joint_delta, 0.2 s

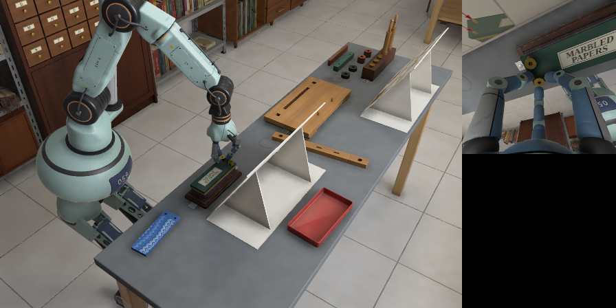R joints -9 14 115 -3 41 170, 403 68 75, 0 0 -100, -93 -36 0, 23, tips 0 -20 146, 17 10 146, -17 10 146. Torso joints 195. Base. Camera 812 -952 1004, -27 72 -64, 94 34 -1

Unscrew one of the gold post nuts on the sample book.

R500499500500500498495t500505500i497498500m503498500 B500500500
